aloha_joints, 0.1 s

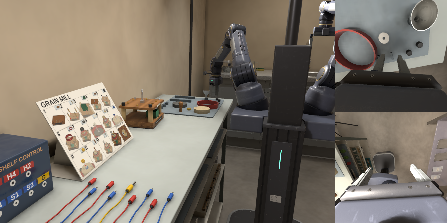R joints -7 9 16 84 -21 95 23, 403 -189 399, 0 0 -100, 0 -100 0, 110. L joints 1 48 -41 79 16 52 36, 510 428 73, 0 0 -100, 96 -30 0, 36. Torso joints 590. Base. Camera -1413 76 474, 90 33 -27, 35 -94 0
[0.012, 0.846, -0.722, 1.373, 0.273, 0.903, 0.623, 0.33, -0.128, 0.160, 0.272, 1.469, -0.365, 1.654, 0.395, 1.00, 0.590, 0.000, 0.000, 0.000]

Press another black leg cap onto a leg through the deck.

[0.014, 0.954, -0.712, 1.202, 0.297, 0.980, 0.683, 0.33, -0.128, 0.159, 0.272, 1.470, -0.365, 1.654, 0.395, 1.00, 0.590, 0.000, 0.000, 0.000]
